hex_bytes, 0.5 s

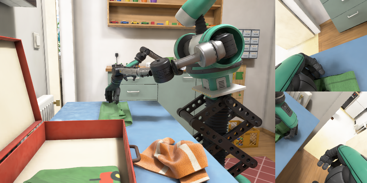R -50 163 1488, 1 100 0, -99 1 -13, 34, tips 15 22 124, 21 71 125, 4 71 125, -13 71 122, -28 74 109. L -136 288 1306, 3 100 -6, 46 -7 -88, 36, tips 15 -21 125, 21 -72 125, 4 -72 125, -12 -72 121, -27 -75 109. Base. Camera 304, 0 17 99, 100 -1 0

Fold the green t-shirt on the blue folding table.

800800800800800800A41800800800800800800800800800800800800800800800803828807800800800C018007A880480083F7FC7FF8518048008418007FF84C800800800800
